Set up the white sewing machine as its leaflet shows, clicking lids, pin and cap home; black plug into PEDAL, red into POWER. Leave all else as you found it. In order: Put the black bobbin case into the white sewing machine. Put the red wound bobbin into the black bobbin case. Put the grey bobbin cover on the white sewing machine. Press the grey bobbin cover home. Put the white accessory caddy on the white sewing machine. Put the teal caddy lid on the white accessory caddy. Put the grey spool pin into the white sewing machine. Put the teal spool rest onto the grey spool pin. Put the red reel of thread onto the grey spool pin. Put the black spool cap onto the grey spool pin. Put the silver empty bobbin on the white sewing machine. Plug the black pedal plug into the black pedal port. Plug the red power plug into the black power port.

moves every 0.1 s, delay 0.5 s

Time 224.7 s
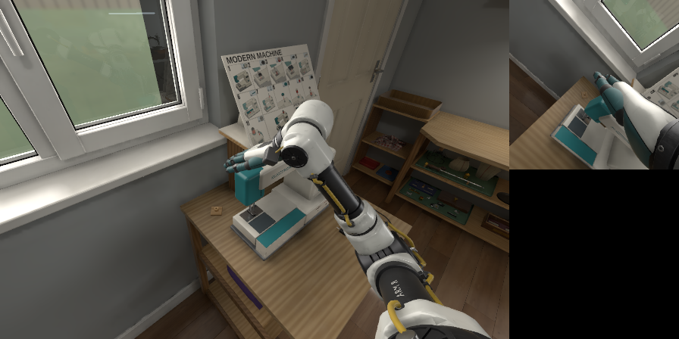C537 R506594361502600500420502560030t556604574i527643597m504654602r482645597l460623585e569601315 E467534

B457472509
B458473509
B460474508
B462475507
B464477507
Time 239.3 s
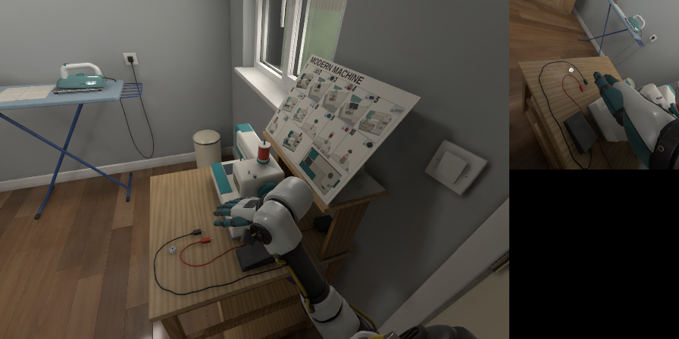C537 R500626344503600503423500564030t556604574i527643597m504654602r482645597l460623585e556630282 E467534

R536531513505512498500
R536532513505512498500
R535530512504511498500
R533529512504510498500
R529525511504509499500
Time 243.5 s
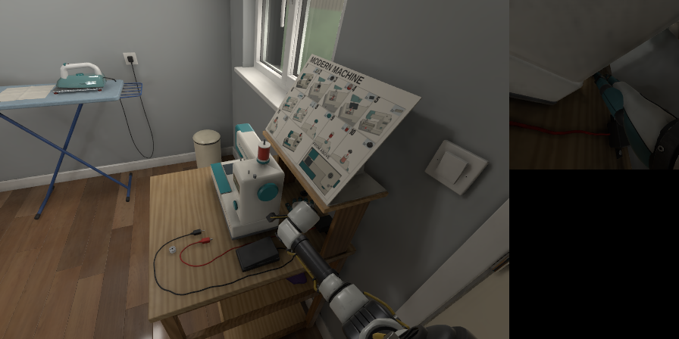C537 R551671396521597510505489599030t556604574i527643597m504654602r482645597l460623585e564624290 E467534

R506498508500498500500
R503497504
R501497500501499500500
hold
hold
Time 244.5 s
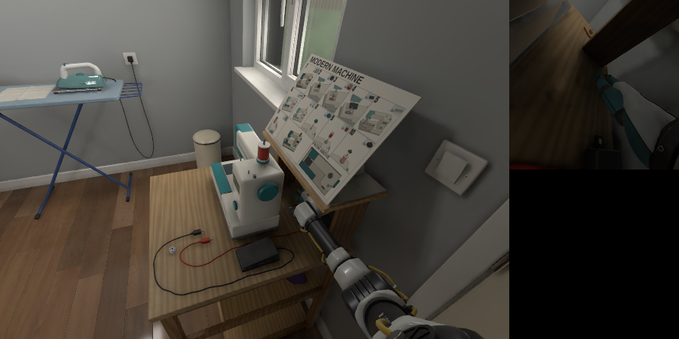C537 R561671410519597513490488599030t556604574i527643597m504654602r482645597l460623585e565617300 E467534

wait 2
R501501499
R502504499
R502505499
R501503499500500500500
R500502499
R499502498
hold
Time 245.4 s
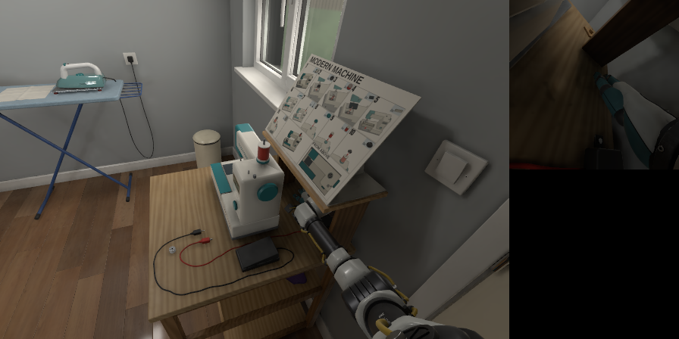C537 R562672410519597513490488599030t556604574i527643597m504654602r482645597l460623585e565617300 E467534

hold
hold
Rm501499501
R500499499
Rm501498502
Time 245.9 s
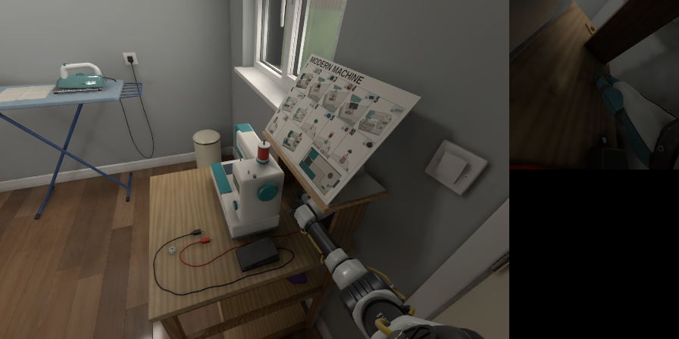C537 R562674410519597513490488599030t556604574i527643597m504654601r482645597l460623585e563617301 E467534

R500499499
R499499497499501500500
R493499490499503500500
R487499482500505500500m501498503
R484499477500506500500m501497503
R484499476499506500500m501497504
R483500477499506500500
R483500477499507500500m501497503
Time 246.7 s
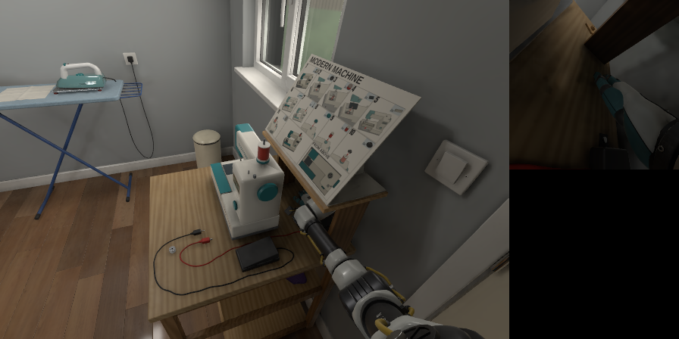C537 R562674410519597513491489599030t556604574i527643597m504654601r482645597l460623585e563618301 E467534

R483500477499507500500
R484500478499506500500
R486500478499504500500m501496504
R489499478
R493500480499497500500m501496505
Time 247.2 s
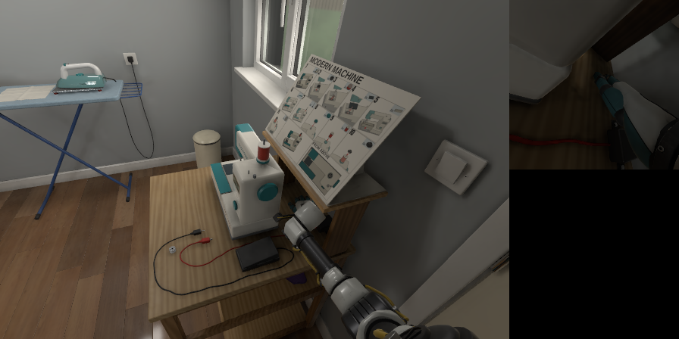C537 R554675399520597511502488599030t556604574i527643597m504655601r482645597l460623585e564623292 E467534

R497500482499493500500m501496505
R499500483499491500500
R499500484499491500500
R499500484499491500500
R499500483498491500500
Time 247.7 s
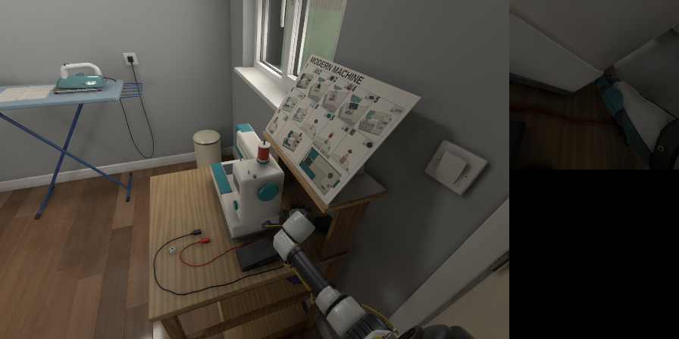C537 R547674388521597510509488599030t556604574i527643597m504653601r482645597l460623585e562627284 E467534

R499500483498491500500
R499500483499490500500
R499500484499491500500m502495505
R499500484499491500500
R499500484499491500500
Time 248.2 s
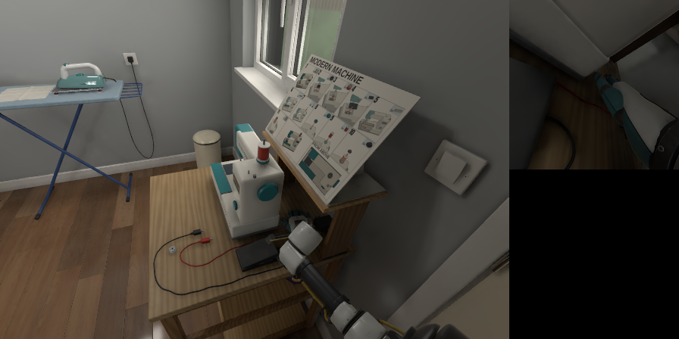C537 R546675380519597514494487599030t556604574i527643597m504654601r482645597l460623585e570627277 E467534

R500500483498490500500m502496505
R499500483498490500500
R499500484499491500500
R499500484499491499500m503495505
R499500484499491499500m503496505
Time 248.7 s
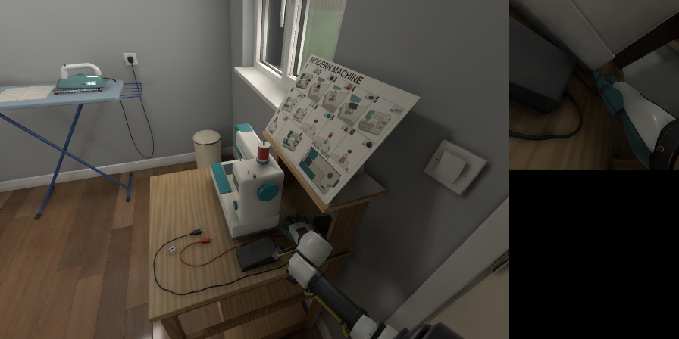C537 R545675372517597517478487597029t556604574i527643597m504653602r482645597l460623585e579624271 E467534

R499500486499492500500m503496505
R500501488498493500500
R500500492498495500500m502493507
R500500497
hold
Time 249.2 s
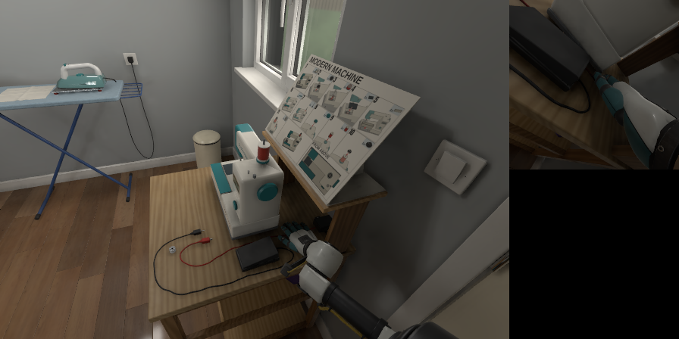C537 R545674365514597519462488592030t556604574i527643597m504653602r482645597l460623585e588620266 E467534

R500501499499500499500m502496504
R500501499m502497503
hold
hold
R500487499498503500500m502496503
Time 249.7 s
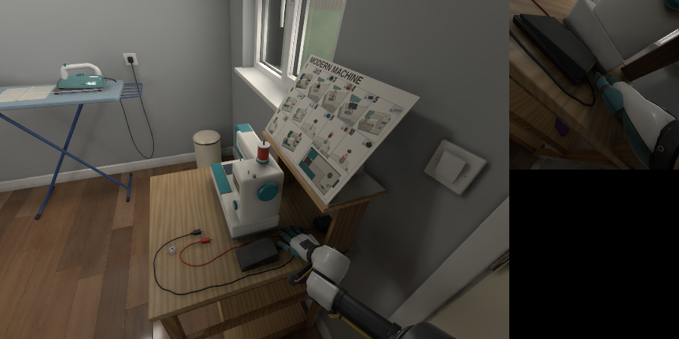C537 R545674361512597520455487588029t556604574i527643597m504653603r482645597l460623585e593615264 E467534

R501475499498505501500
R502470499498508501500m500499500
R502475498498510502500m499502498
R500484498499507502500m498502499
R499493499499503500500m499502499
Rm499502498
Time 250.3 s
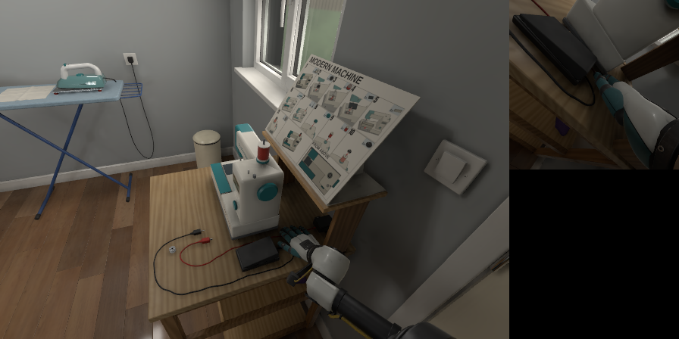C537 R545673360512597519456488589029t556604574i527643597m506651604r482645597l460623585e594615264 E467534

hold
hold
hold
hold
R500499500
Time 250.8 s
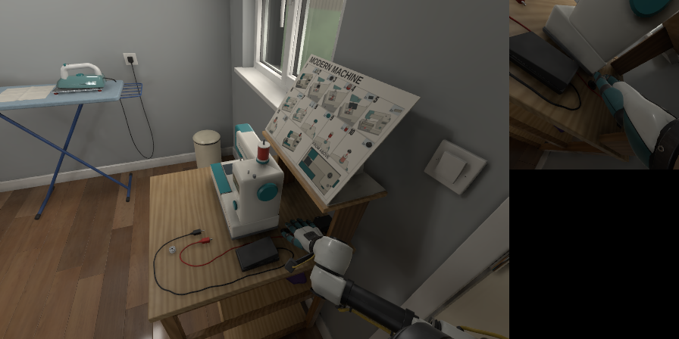C537 R546663360512598515467489594029t556604574i527643597m505652604r482645597l460623585e600607269 E467534

hold
hold
R499499500
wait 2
R499499500t503498501i499499502m500499502
Rt519481511i496491510m499482515r500491508l500498502
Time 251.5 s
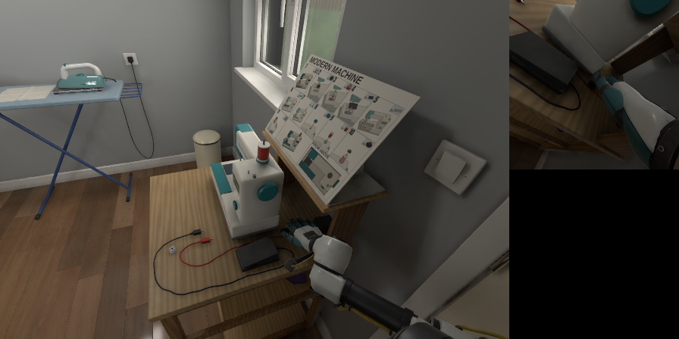C537 R546663360512598515467490594030t556604574i527643597m504653602r482645597l460623585e600607269 E467534

Rt521453530i492477520m499428521r502455523l501483513
Rt500424544i490467523m501398489r505411507l510441516
Rt457409541i493471517m503414460r507408463l517421486
Rt441426522m503459456r506441451l515438463
Rt457455505i499493503l512473462
Rt482480497m500498493l506497480
Rt491493498m500500495r500500494l502500494
R499498500501501500500t494508501i500494502r500500495l501500496
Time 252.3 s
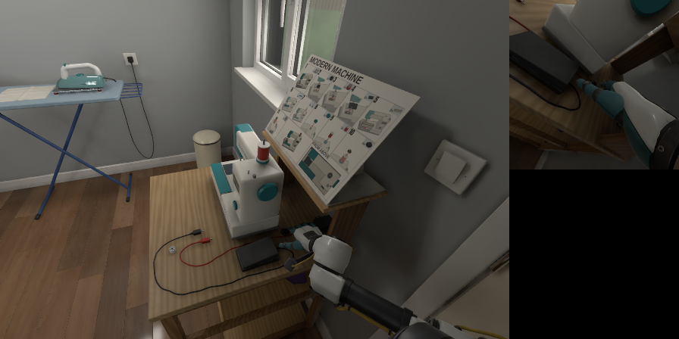C537 R546663360512598515467490594025t577563601i519623615m504584623r484599620l463602600e600607269 E467534

R498494502504507502500t495511501i500488502
R497489505506513504500t498512501m500500499l500500499
R495487506507516505500t499511500i499488500
R494487506507517506500t500510500i500490500
R494490505506517507500t500511500i500490500
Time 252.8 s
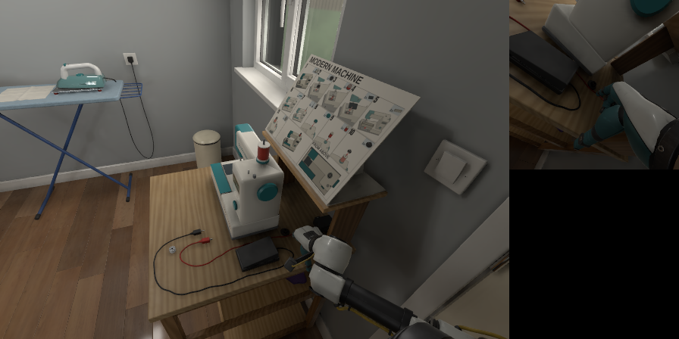C537 R546663360512598515467490594071t520488623i515606624m506543577r490540570l479539561e600607269 E467534

R494491505505517508500t500511500i500490500
R493492505503518509500t500510500i500490500
R493493504503517509500t500509500i500489500
R494496503504517509500t500508500i500495500
R496498501504517509500t500502500i500494500
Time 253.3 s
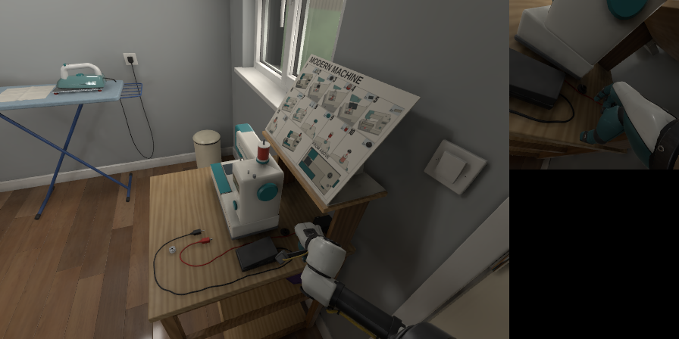C537 R544659363509597522489479597046t515505625i515589626m506544575r490540566l479539559e593615265 E467534

R497500501504517509500t500503500
R497501501504517509500t500502499i500495499
R496501501504517509500t501508498i501491498m500500498r500501498l500500498
R496501501504516509500t500502500i500499500m500500499r500501500l500500501
R496502505505516510500m500500501l500500501
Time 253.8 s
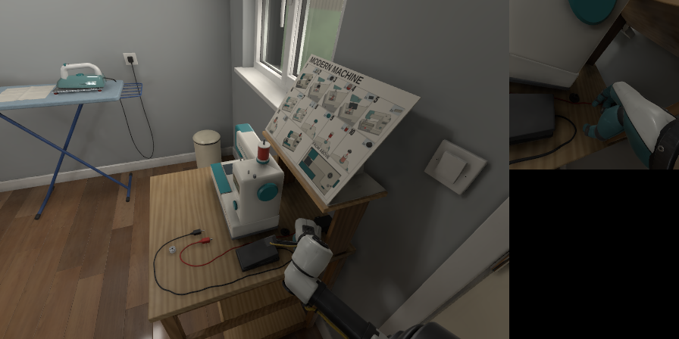C537 R541656365501596527523473593024t515519625i515574626m506543575r490540566l479539559e581624263 E467534

R496504510505515511500i499504501m500500501r500500501l500500501
R496504515505515512500
R496505518504515512500
R496506519504514512500
R495506519505513512500
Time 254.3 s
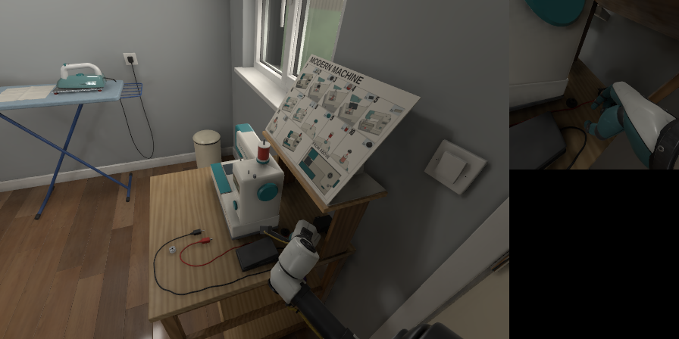C537 R540656366494594535555474579014t516526624i516566625m506543573r490541565l479539559e570630261 E467534

R495505518505513512500
R496504517505513511500
R497503514504511509500
R497502510503508507500
R498501505
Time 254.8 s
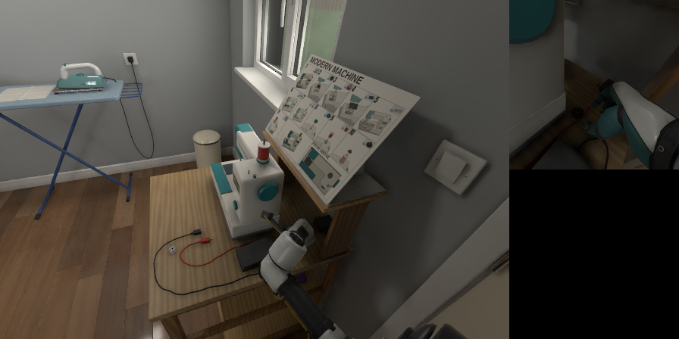C537 R538660375485588545579483559018t515523625i515570626m506543574r490541566l478539560e561633267 E467534

R499499501500501501500
R500498499
hold
hold
hold
